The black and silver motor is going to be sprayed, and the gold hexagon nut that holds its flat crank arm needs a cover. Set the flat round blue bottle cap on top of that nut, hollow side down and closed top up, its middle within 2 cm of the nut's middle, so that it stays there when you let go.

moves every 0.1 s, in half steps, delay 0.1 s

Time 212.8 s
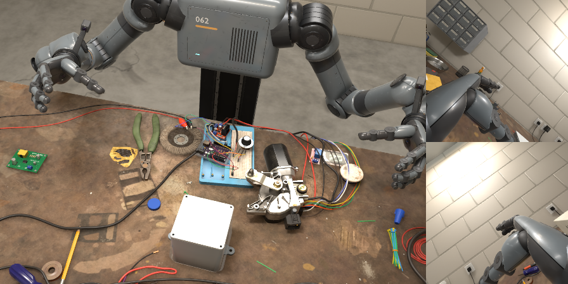C547 R436647422564502423430460441096t517487622i529606624m506607625r482607621e422713542 L594660395405506469470517594096t517513622i529394624m506393625r482393621e614720502

hold
Rm500498500
Rm500481499r501490501
Rm500456486r504458495
Ri500499500m500446464r505437468
Rm500460458r503450449
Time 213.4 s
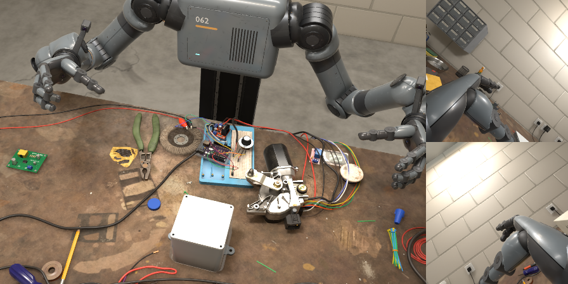C547 R436647422564502423430460441085t517487622i529606624m506572616r485576620e422713542 L594660395405506469470517594096t517513622i529394624m506393625r482393621e614720502

Rm500483470r501479455
hold
Rm500499494r500500492
Ri500499501m500500496
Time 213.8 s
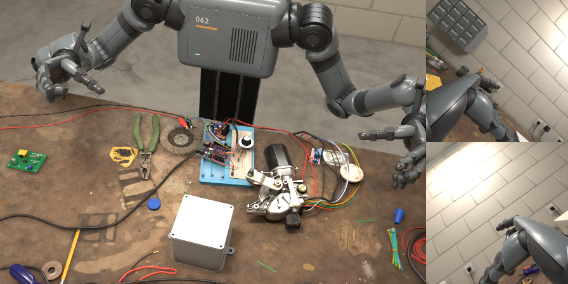C547 R436647422564502423430460441071t517487622i529605624m506544579r487540568e422713542 L594660396405506469470517594096t517513622i529394624m506393625r482393621e614720502

R508506496504500502500t500506502i499489502m500500497r500500499
R522518490508500504500t500511502i498484500
R536530484514498506500t500512501i499487498
R544538480520498510500t500511499i499490492
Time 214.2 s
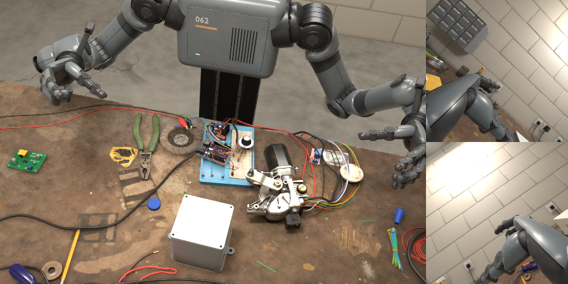C547 R439650420564507424431461439056t517495624i528591625m506544575r487540567e422713541 L594660396405506469470517594096t517513622i529394624m506393625r482393621e614720502

R548542476526498514500t500510494i499489486
R552546476530498516500t500512486i499490487
R548546476532498516500t500511485i500497493
R546544478532498516500t500507493i500501500e480486454
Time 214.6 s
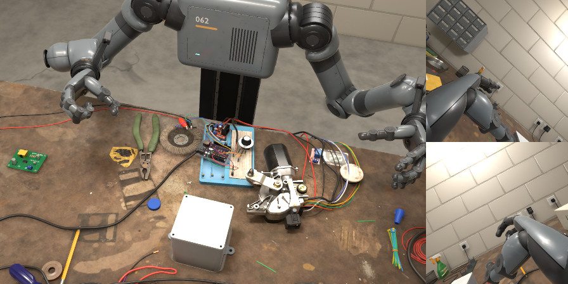C547 R450661415564527428436467431033t517511614i527577610m506544575r487540567e419711537 L594660395405506469470517594096t517513622i529394624m506393625r482393621e614720502

R544544478532498516500t500505502i499492498m500500498r500500499
R542544478532498516500t500501498i500498499m500499500r500500499
R540544480532498516500t501504498i500496499m500500499
R538544482532498516500t501514493i499490496m500500497r500500497
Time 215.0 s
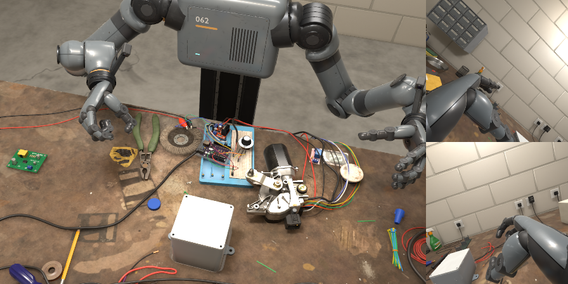C547 R459671411560551438440477423025t517517610i526574609m506544575r487540566e415708526 L594660395405506469470517594096t517513622i529394624m506393625r482393621e614719502

R538548480530498516500t500498499i500501500m500500501r500500501
R538550480530498516500t499495500i500505501m500500502e494478434
R540554480532498516500m500500502e500482430
R540556480532498516500e506482432
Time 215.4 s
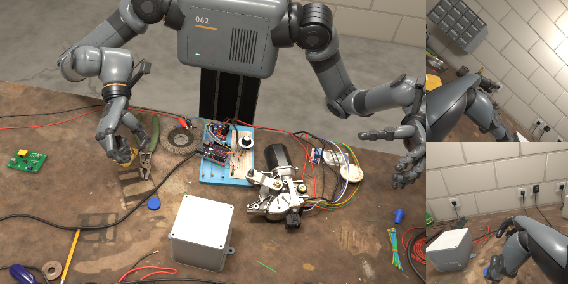C547 R467683407553570453443488419024t517518608i526574609m506544575r487540567e411702513 L594660396405506469470517594096t517513622i529394624m506393625r482393621e614720502

R538564480532498516500i500501500e512486438
R536572482530496516500e518490442
R530572484524498512500e518500458
R524564488516498508500e516506476
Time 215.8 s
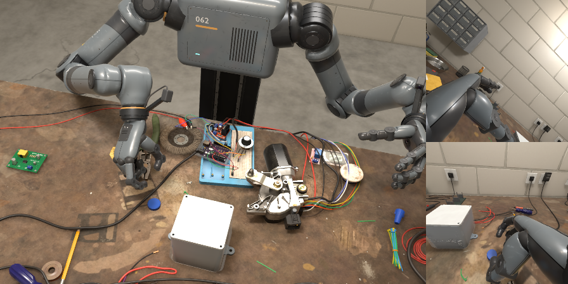C547 R475698403545585471445501416027t517517608i527575609m506544575r487540567e414699500 L594660395405506469470517594096t517513622i529394624m506393625r482393621e614719502

R516552492508500504500e512510492
R500500500500500500500
hold
hold
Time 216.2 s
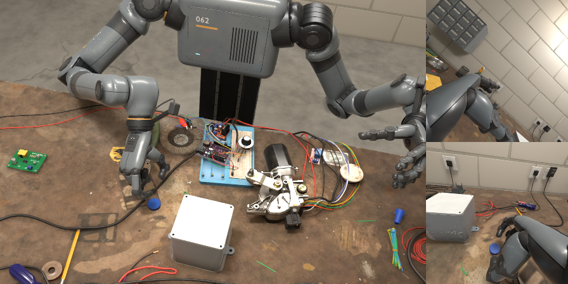C547 R476703403542587475445503417027t517517608i527576609m506544575r487540567e415700497 L594660396405506469470517594096t517513622i529394624m506393625r482393621e614720502

hold
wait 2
Re488484500
Re468456498
Re458438496
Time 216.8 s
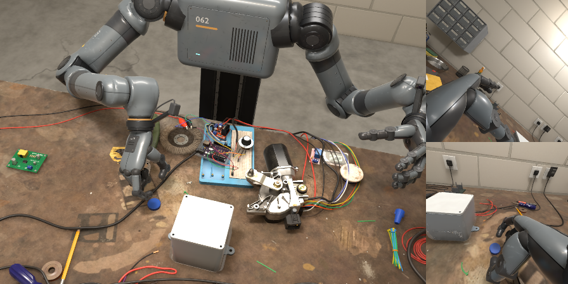C547 R476703402543587475445503417027t517517608i527576609m506544575r487540567e415698497 L594660395405506469470517594096t517513622i529394624m506393625r482393621e614720502

R500500502e460432496
Re466430494
R500500500e474440496
Re486468500 L500500500
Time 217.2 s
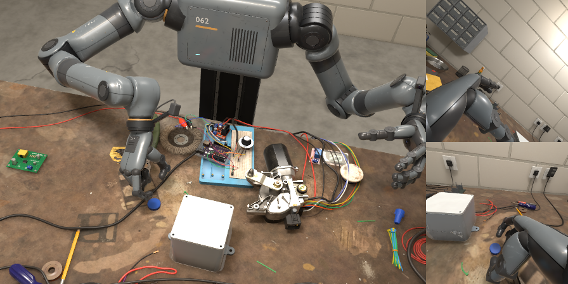C547 R476703402542587474445503417027t517517608i527576609m506544575r487540567e406684495 L594660396405506469470517594096t517513622i529394624m506393625r482393621e614720502

hold
hold
hold
R500504498502498500500
R500508496504498502500
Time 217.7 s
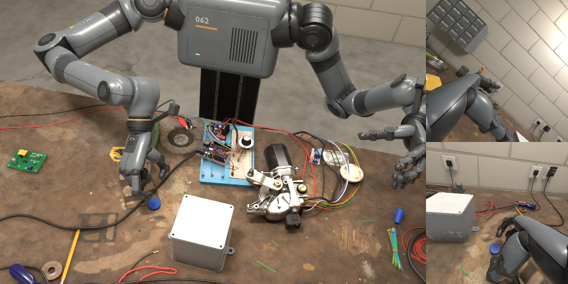C547 R476703402543587474445503417027t517517608i527576609m506544575r487540567e405680495 L594660396405506469470517594096t517513622i529394624m506393625r482393621e614720502

R498510494
R498510496
R500510496
R500510496
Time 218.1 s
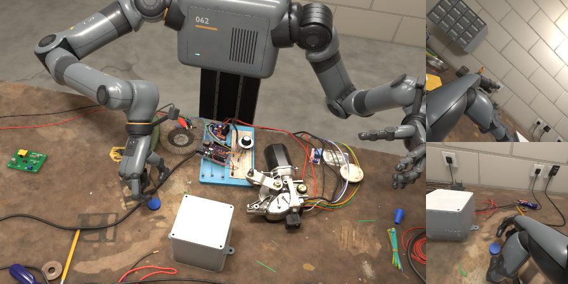C547 R476705401542588476445504416027t517517608i527576609m506544575r487540567e405681494 L594660395405506469470517594096t517513622i529394624m506393625r482393621e614720502

R498510496
R498510496
R498510494
R498510494
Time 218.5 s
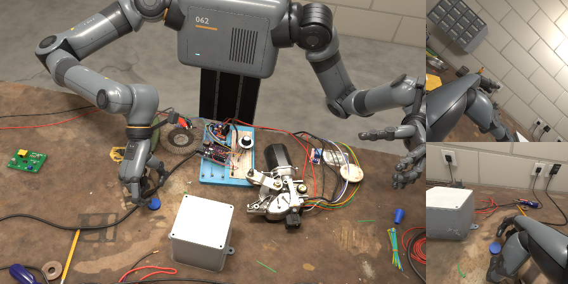C547 R476707400542588476445504416027t517517608i527576609m506544575r487540567e406681494 L594660395405506469470517594096t517513622i529394624m506393625r482393621e614720502

R500510496
R500510496
R498510496
R498510496
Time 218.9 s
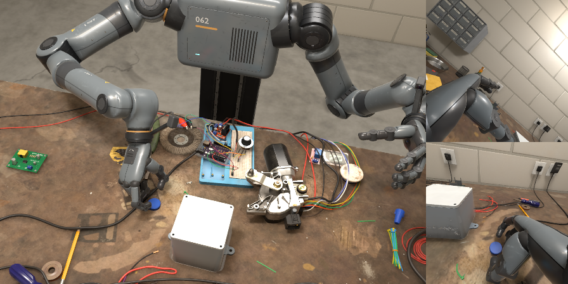C547 R475710399542587476445504416027t517517608i527576609m506544575r487540567e406682494 L594660396405506469470517594096t517513622i529394624m506393625r482393621e614720502

R498508496
R498508496
R498510496
R498510496
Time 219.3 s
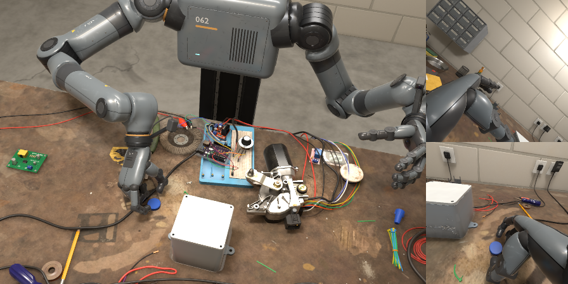C547 R475712398542588476445504416027t517517608i527576609m506544575r487540567e406683494 L594660396405506469470517594096t517513622i529394624m506393625r482393621e614720502

R498508496
R498506498
R498506498
R498506498
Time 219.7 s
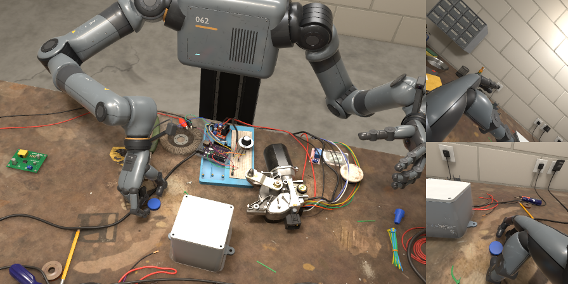C547 R475713397542588476445504416027t517517608i527576609m506544575r487540567e407683494 L594660395405506469470517594096t517513622i529394624m506393625r482393621e614720502

R498506496
R498506496
R500500500
hold
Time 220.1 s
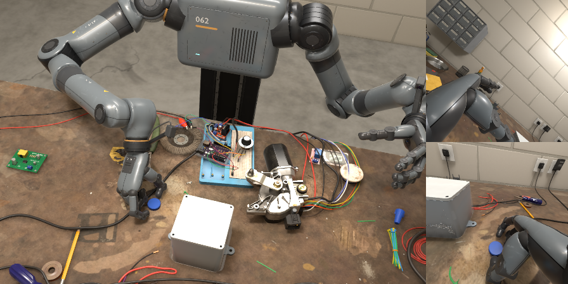C547 R474714397542587476445504416027t517517608i527576609m506544575r487540567e407684494 L594660396405506469470517594096t517513622i529394624m506393625r482393621e614720502

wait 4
Rt500502500i500498500
Rt500508500i499493500
Rt500512500i499488500
Rt500510500i499489500
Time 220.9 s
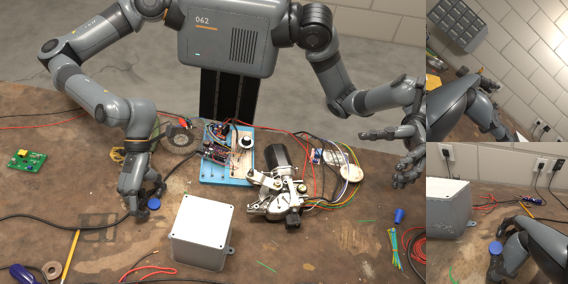C547 R474714397542588476445504416023t517519608i526573609m506544575r487540567e407684494 L594660396405506469470517594096t517513622i529394624m506393625r482393621e614720502

Rt500507500i500495500
Rt500496499i500499499r500500499
R500502500t501498498i500497497m500500497r500500497
Rt501500498i500495497
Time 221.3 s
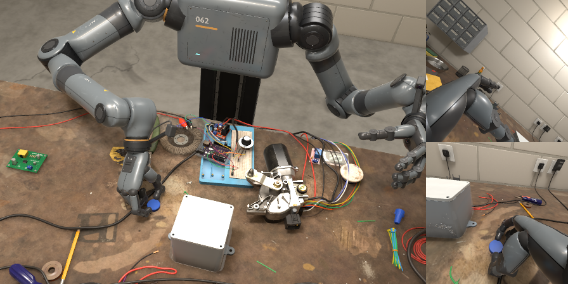C547 R474714397542587476445504416014t517525608i526567610m506544575r487540567e407684494 L594660396405506469470517594096t517513622i529394624m506393625r482393621e614720502

Ri500497499m500500497r500500497
Rt500503500i500497500m500500497r500500497
Rt500502500m500500497r500500497
Rm500500497r500500497
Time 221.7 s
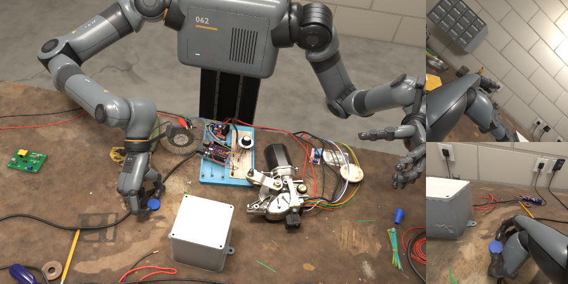C547 R474714397542588476445504416015t517524607i526565609m506544571r487540563e407684494 L594660396405506469470517594096t517513622i529394624m506393625r482393621e614720502

Rm500500497r500501498
R500500500
R500492500
R500480500
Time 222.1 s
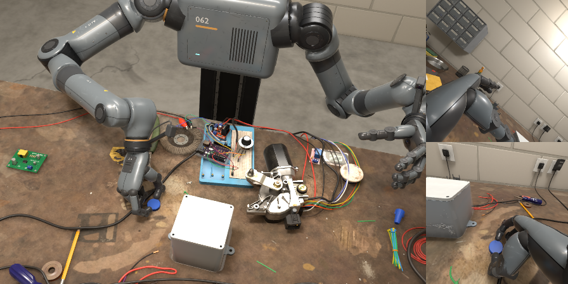C547 R474714397542588476445504416014t517524608i526565609m506544567r487541560e407684494 L594660396405506469470517594096t517513622i529394624m506393625r482393621e614720502

R502462500
R504446500500498500500t500500499i500497499
R512430500500496500500m500500501r500500501
R520416502500494500500
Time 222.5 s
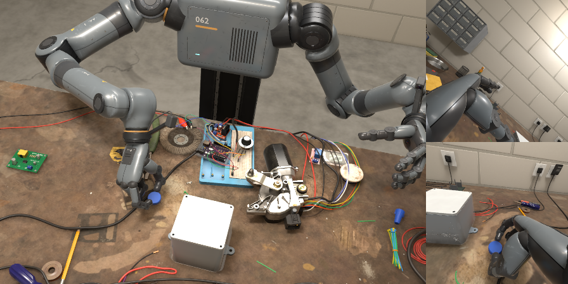C547 R475705397543587477446504416014t517524607i526565609m506544567r487541560e406681493 L594660396405506469470517594096t517513622i529394624m506393625r482393621e614720502

R538412504500490500500
R556414506500488500500
R574430508502488500500e532482442
R586446508502486500500e542488438
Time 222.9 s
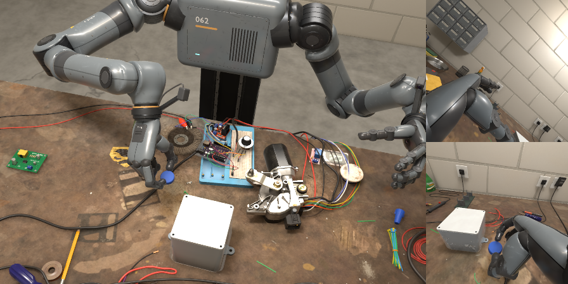C547 R485686398544587480452504412014t517524607i526565609m506544568r487541561e408674485 L594660396405506469470517594096t517513622i529394624m506393625r482393621e614720502

R596464510500486500500e546490440
R600478512498486500500t500501500e554494442
R602494512500486500500
R604504512500488500500
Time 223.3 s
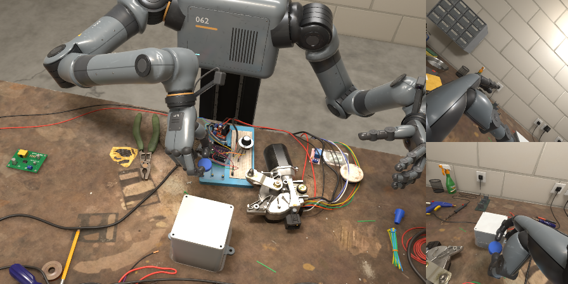C547 R506679401546588485462504408014t517524607i526565609m506544568r487541561e419672472 L594660396405506469470517594096t517513622i529394624m506393625r482393621e614720502

R602514512500488498500
R598520512498490498500
R584528510498492500500
R564530510500494500500i500497498e544514480
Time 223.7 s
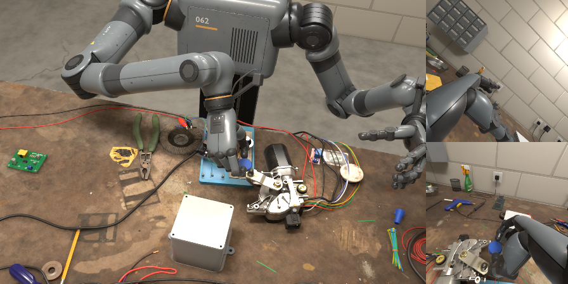C547 R528683404547587488469504405014t517524608i526565609m506544568r487541561e432671462 L594660395405506469470517594096t517513622i529394624m506393625r482393621e614720502

R544528506e530520490
R528526504i500498499
R514514502
R504506502
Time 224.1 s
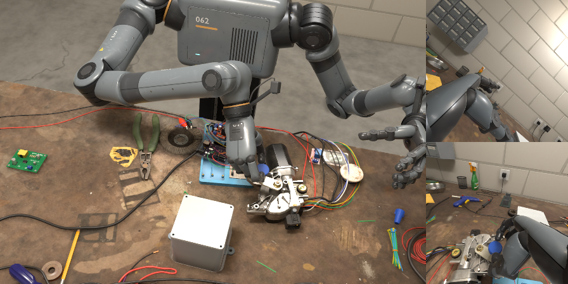C547 R537689405547588490471504404014t517524608i526565609m506544568r487541561e439674459 L594660395405506469470517594096t517513622i529394624m506393625r482393621e614719502

hold
hold
R500498500
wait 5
R504500500
